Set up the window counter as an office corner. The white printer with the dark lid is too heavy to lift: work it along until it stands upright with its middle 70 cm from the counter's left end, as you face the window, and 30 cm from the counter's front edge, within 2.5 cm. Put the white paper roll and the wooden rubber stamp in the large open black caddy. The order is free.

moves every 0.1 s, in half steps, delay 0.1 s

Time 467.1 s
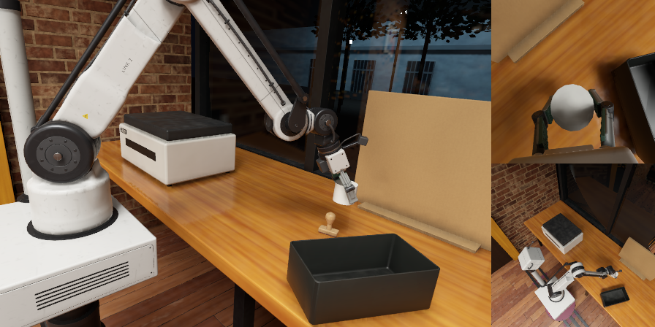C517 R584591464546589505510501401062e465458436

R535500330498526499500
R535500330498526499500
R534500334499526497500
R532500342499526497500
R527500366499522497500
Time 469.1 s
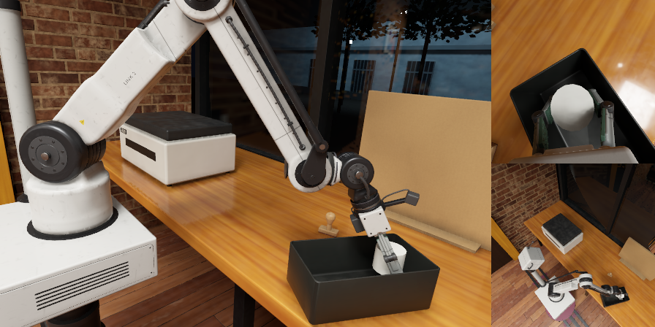C517 R593613413548587491482500402062e483472419

R500574500
R500556500
R498536499
hold
R500508500
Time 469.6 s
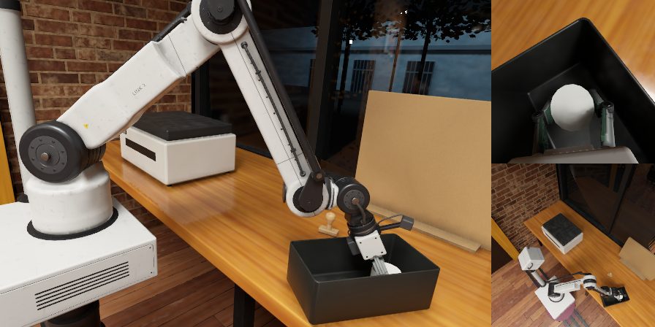C517 R593624413548588491482500402062e490479419

hold
hold
hold
R500500500500500500520
hold
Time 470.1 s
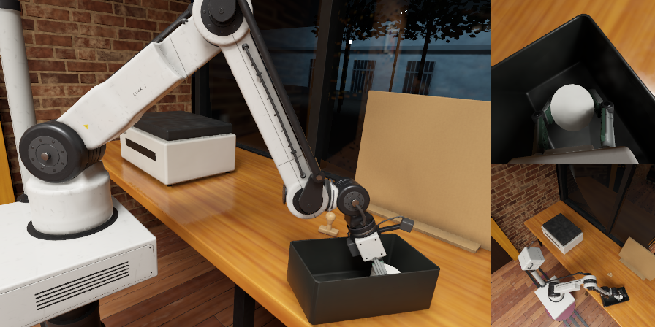C517 R593625413547588491482500402065e490479419

hold
hold
hold
hold
R500472500
R500440500
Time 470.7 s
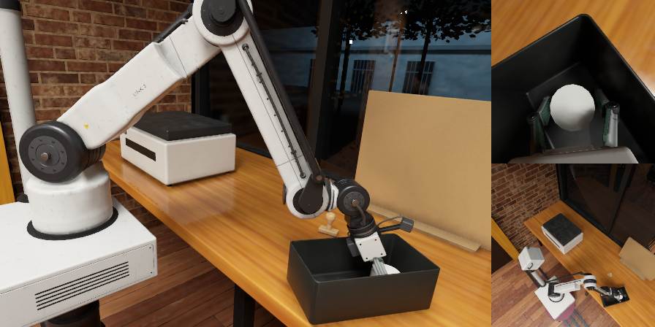C517 R594624413547588491482500402082e490479419

R497404501
R499380502
R497366505
R493364514500498500500
R477392556500494500500
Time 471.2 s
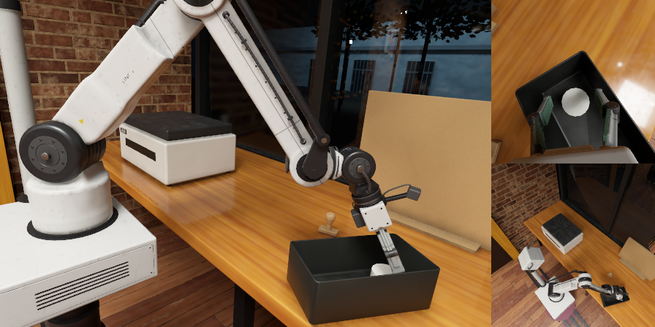C517 R593600413547588492482500402082e475464420

R461428599500488500500
R447462637500484500500
R439482653499482502500
R436492660499482502500
R435496662501480503500
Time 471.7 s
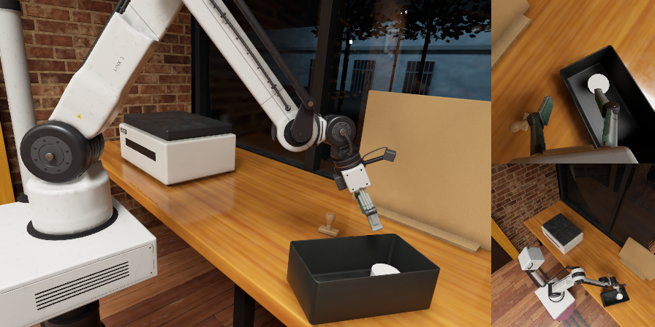C517 R583590439547588496493499400082e464456429

R435498662502480501500
R436498660502480501500
R438504656502482501500
R441514645501482503500
R456532610
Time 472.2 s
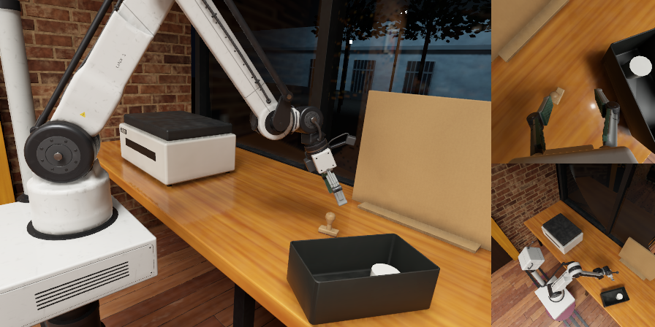C517 R571591473547588502506499400082e458454441

R473546569502492501500
R486540533502496501500
hold
hold
hold
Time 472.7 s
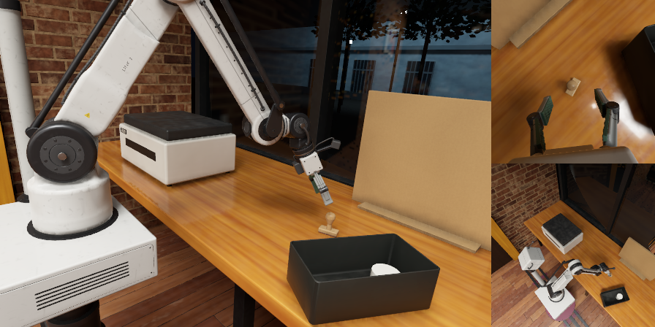C517 R567597482546589504510500400082e461457446

hold
R511524501500500500496
R521548503
R531570504
R536576504
R536574504
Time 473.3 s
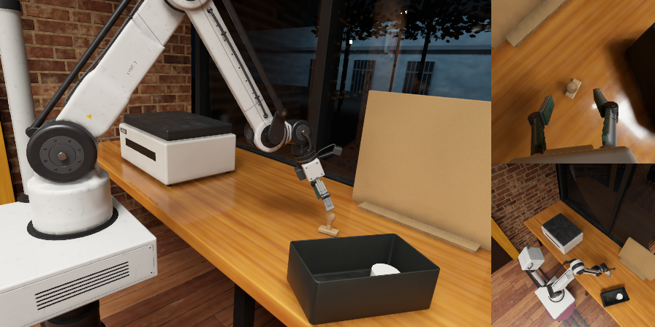C517 R570605482546589504510500400078e469464449

R533568505
R527556504
R521542501
R513526502
R506512501
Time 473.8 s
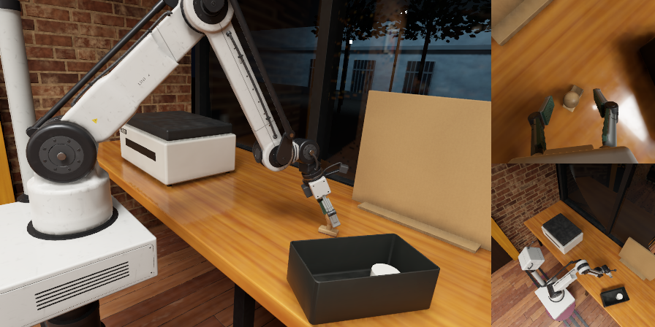C517 R576617483546589504510500400078e478472451

hold
hold
hold
R500500500500500500460
R500500500500500500460
R500500500500500500460
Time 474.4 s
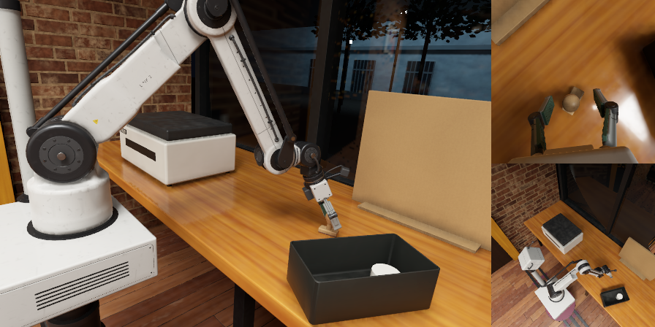C517 R577618483546589504510500400075e479473452

R500500500500500500460
R500500500500500500460
R500500500500500500460
R500500500500500500471
hold
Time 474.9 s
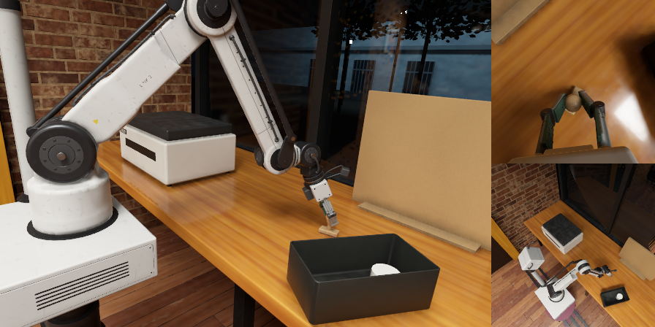C517 R577618483546589504510500400024e479473452

hold
hold
R500468496
R497434488
R491398463
R486380438
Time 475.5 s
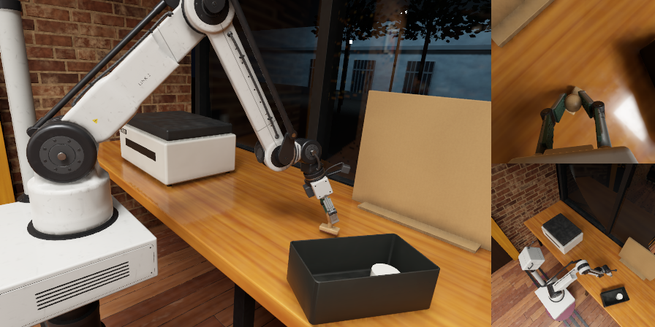C517 R577612482546589504510500400023e474467449

R481376411500502500500
R476380393500504500500
R474400374500512500500
R470422359500518500500
R468450345500526500500
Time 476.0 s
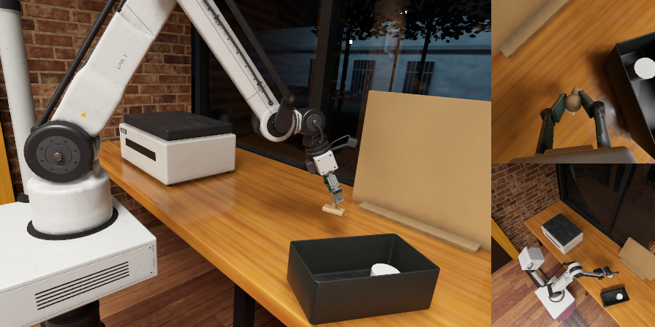C517 R572588461545589503506500400023e455452434

R465474339500530500500
R465490334497534501500
R465498334497534501500
R464500336498534499500
R466500346498534499500
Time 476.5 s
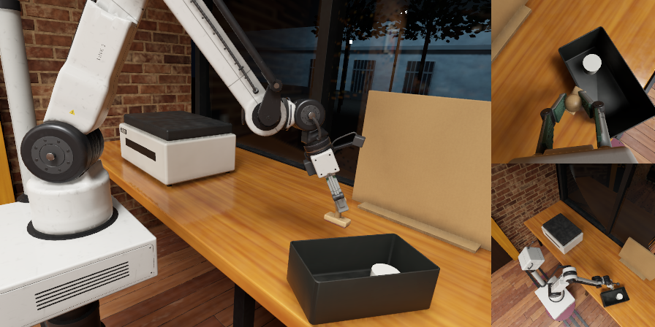C517 R565583428545589493484501401023e447447424

R472500369498528499500
R480500399498522499500
R488502438498514499500
R492500470
hold
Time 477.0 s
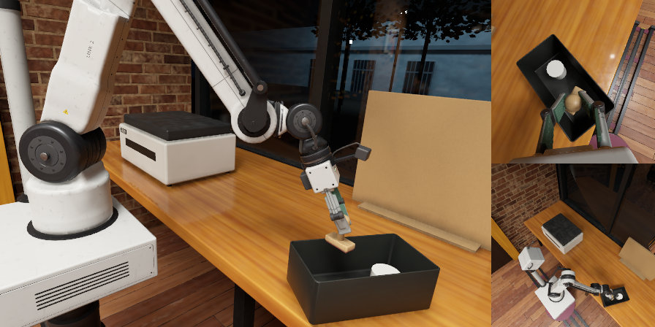C517 R559583405544589486468501405023e445446419

hold
hold
hold
R500528500
R500556500
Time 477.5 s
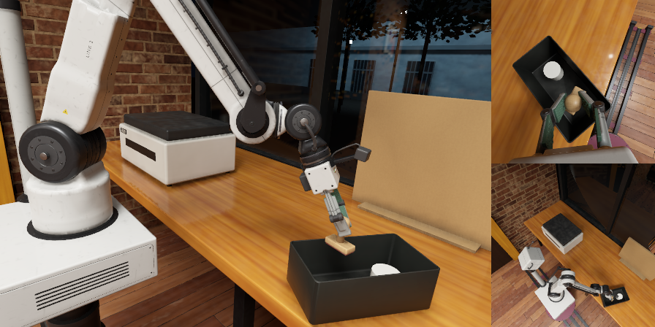C517 R559584404544589485468500405023e445446419

R502582501
R500594500
R500600500
R500602500
R500594500
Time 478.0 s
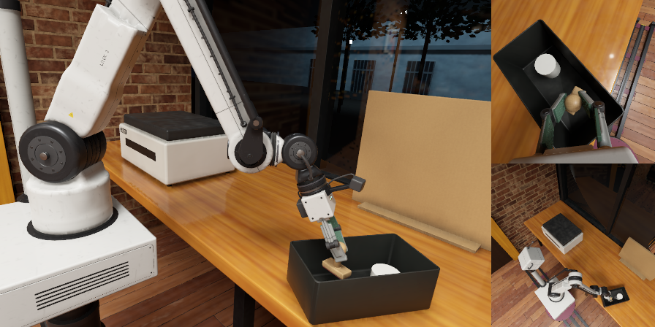C517 R559603404544588485468500405023e463455418

R497584501
R497564501
R500548500
R500528500
hold
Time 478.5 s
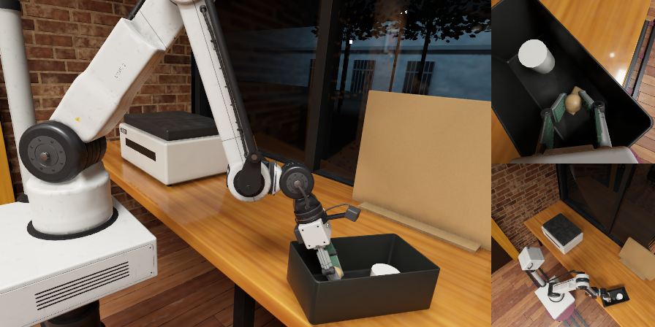C517 R559616404544589485468500405023e474463417

hold
hold
R500500500500500500529
hold
hold
hold
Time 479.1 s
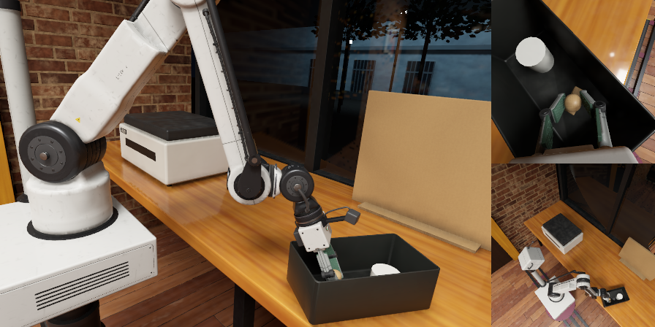C517 R559617404544589485468500405041e475464417

hold
hold
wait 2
R500466500
R500430500
R500392500
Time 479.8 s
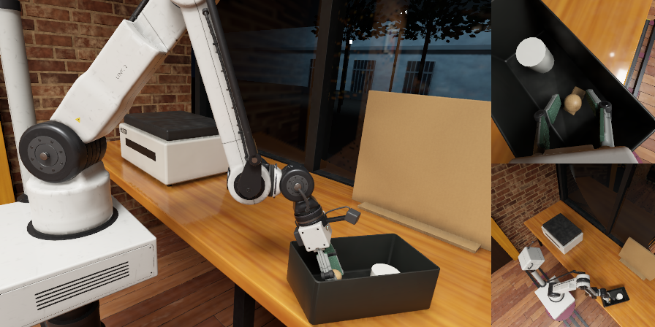C517 R559614404544589485468500405053e471461417

R497374501
R487366505
R469366509
R447374517
R433388523
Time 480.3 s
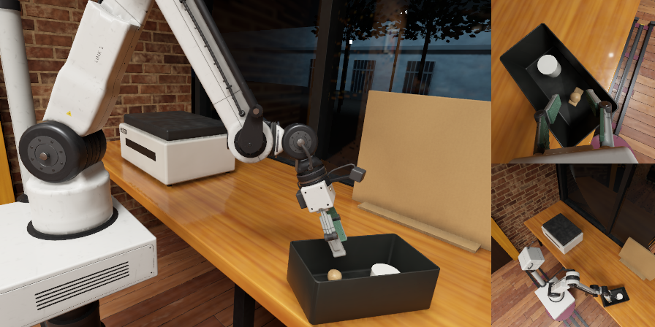C517 R556588405543589485467500405053e444446419

R434410521
R445432518
R466460510
R484480506
hold
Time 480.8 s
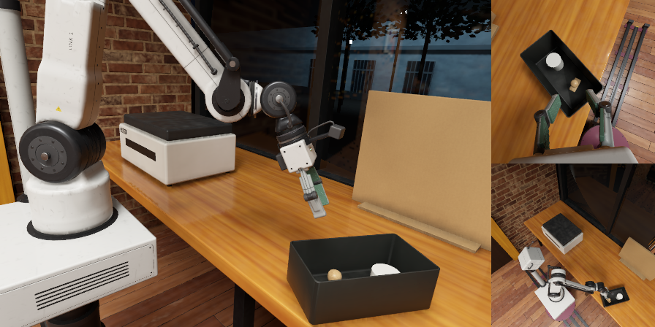C517 R545572409544589485467500405053e424440421

hold
hold
hold
hold
hold
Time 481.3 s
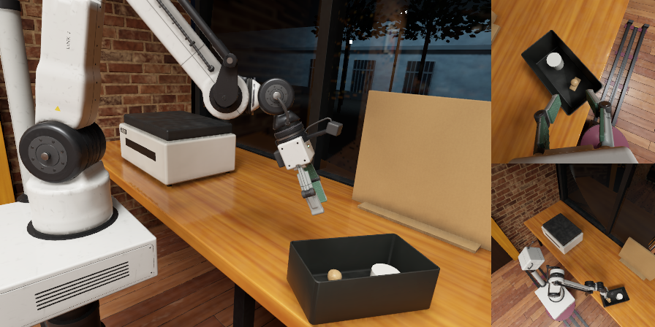C517 R545572409544589485468500405053e424440421

hold
hold
hold
hold
hold
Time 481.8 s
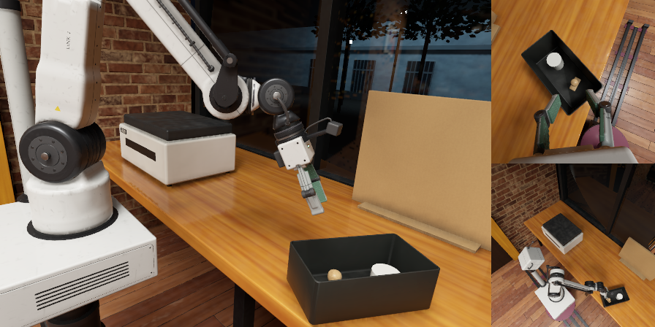C517 R545572409544589485468500405053e424440421

done
